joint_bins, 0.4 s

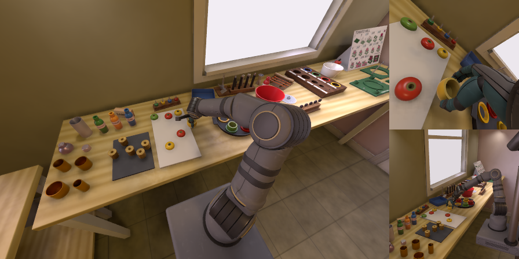R joints -112 -25 -109 118 -69 32 65, 508 -48 66, 0 0 -100, 96 -29 0, 45, tips 12 9 104, 21 67 105, 6 67 105. Torso joints 495. Base. Camera 12 130 614, 61 -24 -76, -36 -93 0

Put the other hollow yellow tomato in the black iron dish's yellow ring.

150 103 117 102 132 132 90 95 128 128 128 128 128 128 128 128 128 128 128 128 128
